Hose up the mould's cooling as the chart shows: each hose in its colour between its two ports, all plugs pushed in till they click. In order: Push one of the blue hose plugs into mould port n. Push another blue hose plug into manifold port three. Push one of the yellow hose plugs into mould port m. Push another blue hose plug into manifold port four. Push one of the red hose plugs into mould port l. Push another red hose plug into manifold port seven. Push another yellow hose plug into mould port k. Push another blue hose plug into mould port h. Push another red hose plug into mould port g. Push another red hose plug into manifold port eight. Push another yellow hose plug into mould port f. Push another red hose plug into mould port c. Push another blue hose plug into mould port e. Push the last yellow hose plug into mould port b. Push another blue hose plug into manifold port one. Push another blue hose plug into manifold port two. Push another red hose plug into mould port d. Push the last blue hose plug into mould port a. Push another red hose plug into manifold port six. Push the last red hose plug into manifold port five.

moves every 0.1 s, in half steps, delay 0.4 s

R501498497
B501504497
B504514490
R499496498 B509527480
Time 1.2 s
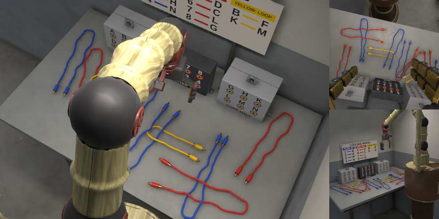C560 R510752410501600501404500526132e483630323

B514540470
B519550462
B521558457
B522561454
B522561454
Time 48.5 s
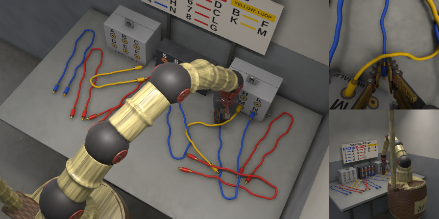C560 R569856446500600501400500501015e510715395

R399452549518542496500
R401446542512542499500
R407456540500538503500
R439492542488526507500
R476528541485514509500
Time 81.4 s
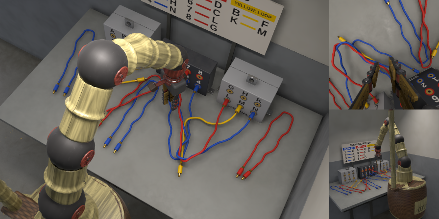C560 R517816439500600500454499589026e472675379

R514512431499596498500e514494482
R514512431497594500500e516496482
R514514431498594501500e516498482
R515512432499594498500
R515518432499594498500
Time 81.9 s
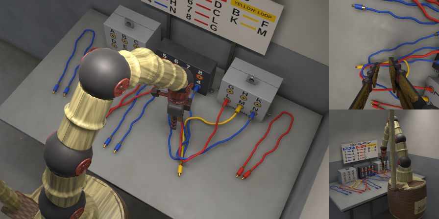C560 R520820423500600501527499596026e473672371

R515526432499594498500
R514542431497594500500
R514558436497588500500
R509570453499562498500
R505568474499534498500
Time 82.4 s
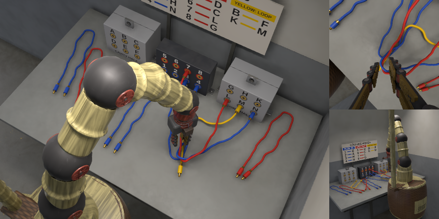C560 R525825404500600501593500538026e477671365

R500554490499514498500
R499538498
R497520500
hold
hold
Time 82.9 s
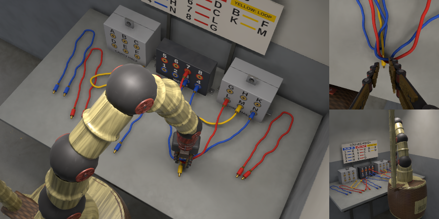C560 R528841393500600500599501483026e487677365

R497496500
hold
hold
hold
R497498500
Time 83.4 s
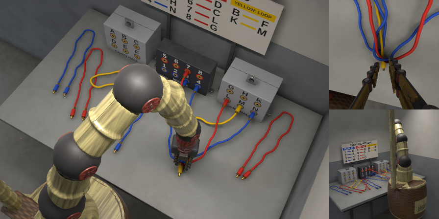C560 R528845393500600500598500483026e491681368

R497498502
hold
R497496500
hold
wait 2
R496504488507498499504
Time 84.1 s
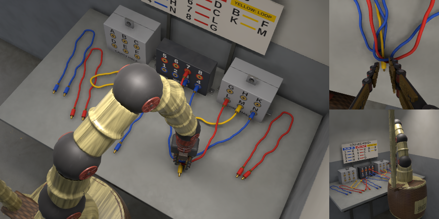C560 R527845393500600500599500483026e491681368

R493510478513496500500
R491522469517496499500
R493530472516496498500
R495534481
R497528492
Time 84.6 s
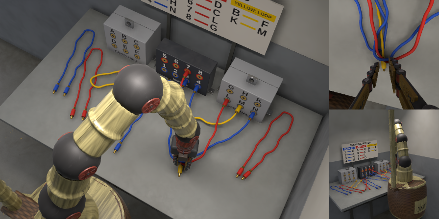C560 R527845392500600503599500484026e491681367

R497520500502500499500
R497514502
R497504510
R499498521
R502496529
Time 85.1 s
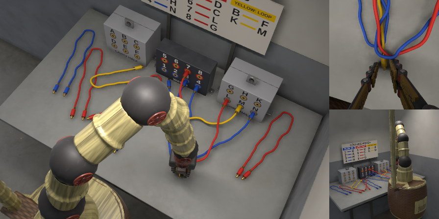C560 R526853388501599511599501486030e495685363

R502498529
R502498519
hold
R501496502
hold
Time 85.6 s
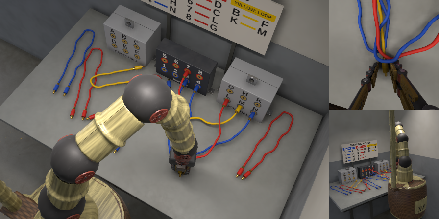C560 R526854392501599512599501486030e496687366

hold
hold
hold
hold
hold
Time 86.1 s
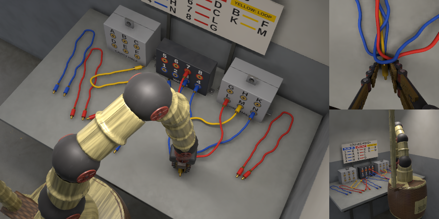C560 R527854394501599512599500486030e496687367

hold
R501500502
R502504503497500500470
hold
hold
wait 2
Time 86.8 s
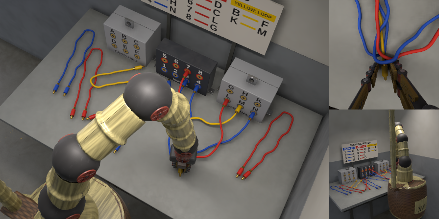C560 R527855394501599512599500486030e496688367

hold
hold
hold
hold
hold
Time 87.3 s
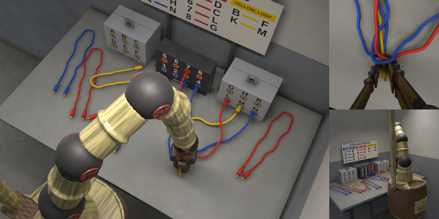C560 R527855394501599511599500486017e497688369

hold
hold
R490488503499486498500
R475480507497470500500
R456480512492446499500
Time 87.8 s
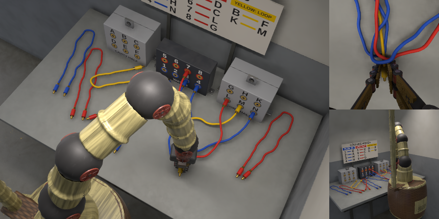C560 R527855394501599511599500486015e497688368

R441486516489428499500
R440486521485418497500
R451480528486416495500
R466470537487416493500
R478464543488416491500
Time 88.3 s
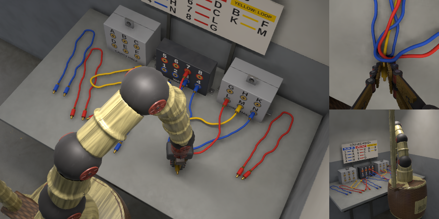C560 R523853395500600508600500505015e494686370

R490456549489416489500
R501450550489416486500
R517442550492416483500
R532434551494418479500
R549428550497418480500
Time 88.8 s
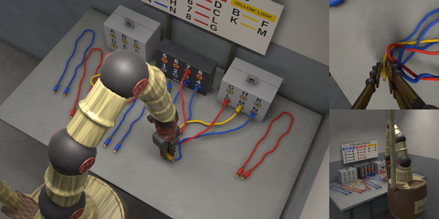C560 R513847405506600496567499574015e483682378

R562424550500420477500
R577428547502424480500
R588434541503430485500
R587452531504442492500
R580470521502456496500
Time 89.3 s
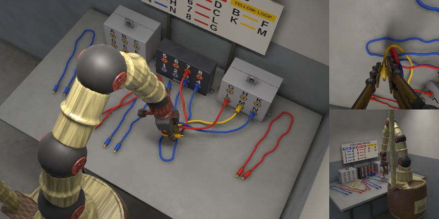C560 R520832418525597500502499600015e471675376

R575480515500464500500
R580484511498466504500
R587488511495468506500
R599494509492466509500
R607498510492466509500
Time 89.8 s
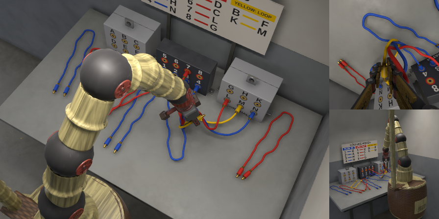C560 R540820426529594516453499588015e474671370

R614498510490464510500
R614500510489464509500
R613504511487466510500
R609514514483468511500
R592528517479474512500
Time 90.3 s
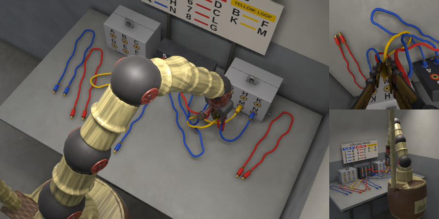C560 R565818429517597518430499571015e490678371

R560544522476484511500
R531546524481492508500
R517528528487498503500
R509508521
R503498510
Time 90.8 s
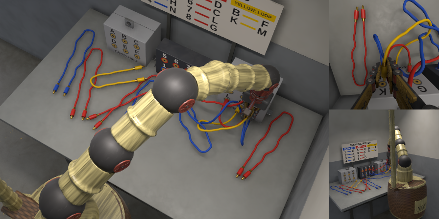C560 R591823432501600505413498550015e511698378

hold
hold
hold
hold
R504502505497496500500
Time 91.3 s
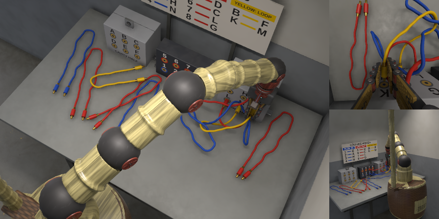C560 R595828437497600497413499549015e518713386

R507502509497494500500
R507502512497494500500
R506498511
R502496509
R502494509
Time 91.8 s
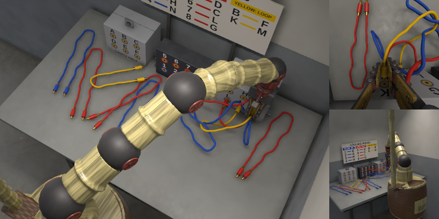C560 R596829438497600496412499548015e518714386

R502496509
R505496509
hold
hold
hold
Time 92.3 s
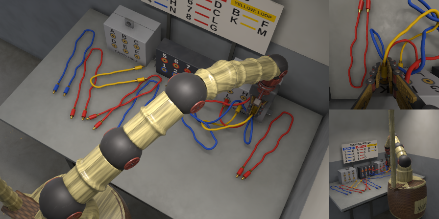C560 R597829440497600495411499546015e520718388

R497496500
R494494492
hold
R495494496
R498492501
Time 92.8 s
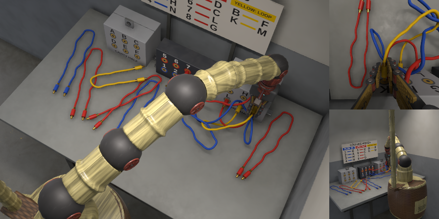C560 R597829440496600494411499546015e520719389

R500494503
R501496504
R502496506
R501496507
R501496507
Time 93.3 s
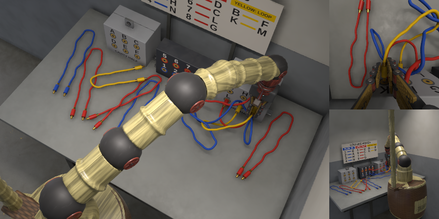C560 R597829439497600495411500546015e519717388

hold
hold
hold
R505498509
R508496517
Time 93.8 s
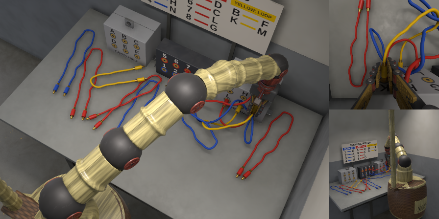C560 R598829440497600495411500546015e520718388

R512494526
R515492529
R514492527
R512492521
R504494512
R500496503
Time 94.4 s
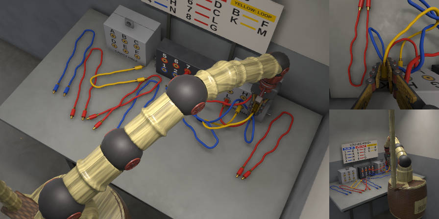C560 R598829442496600494411499546015e521722390

R498498501
hold
hold
hold
R498496501503500498510
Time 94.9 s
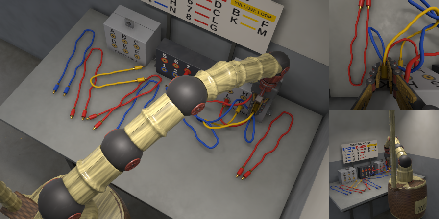C560 R599829442496600494411499546015e521723390

R498496501502500496506
hold
hold
hold
hold
R497498502503502498500
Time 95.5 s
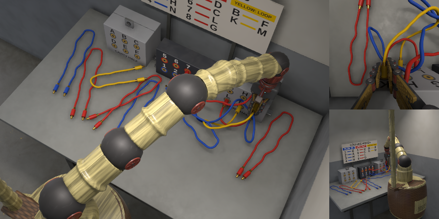C560 R599829442497600495411500546015e520721390

R494500499514504492500
R495502497523506487500
R495498497520506490500
hold
hold
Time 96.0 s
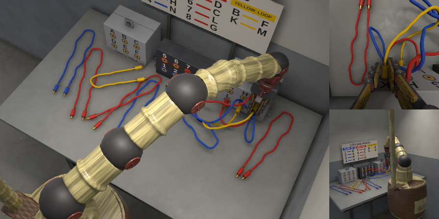C560 R599829442498600495411500546021e520720389

R497498502500502497479
hold
hold
R497498500500500500500
hold
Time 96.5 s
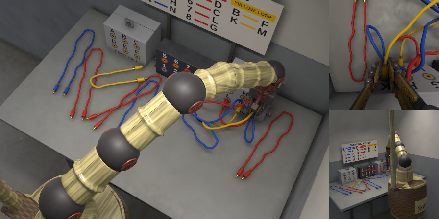C560 R598830442503600506412500548021e518713385

hold
hold
hold
hold
hold
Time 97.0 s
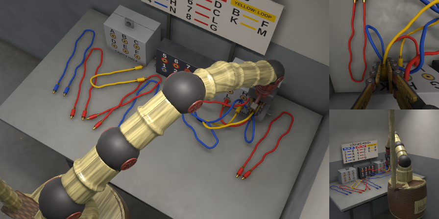C560 R598830442503600505412500548015e518713386

R502494499496496501500
R503494500492492503500
R503494500492494503500
R502494503
R508492514
R513490523
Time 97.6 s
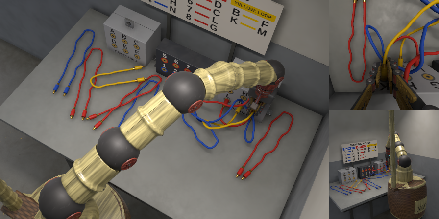C560 R598829442502600504412500547015e518713386

R514490525
hold
R513492520
R513494520
R513496520
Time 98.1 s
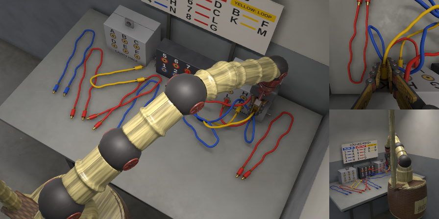C560 R599829442499600500411499545015e520718388

R512498519
R506496508
R500496500
R499494498
R499494498
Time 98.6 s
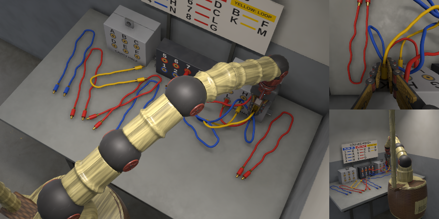C560 R599829442498600499411499545015e521721389

hold
hold
R499494498502500496511
R499492498501500494500
R495480491
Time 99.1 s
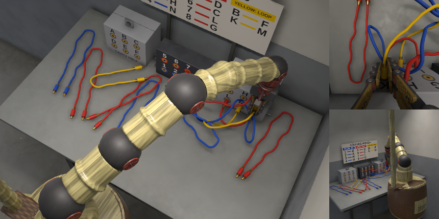C560 R599829442499600500411499545015e520717388

R491466485
R483444475
R479432470
R477422467
R477424467
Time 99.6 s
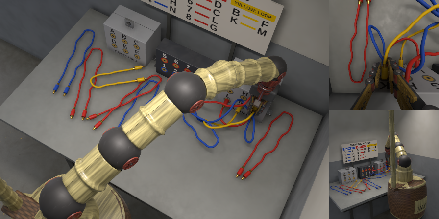C560 R599829442501600500410501544020e519715387

R481432472
R483444478
R488460484
R490472490
R492484493
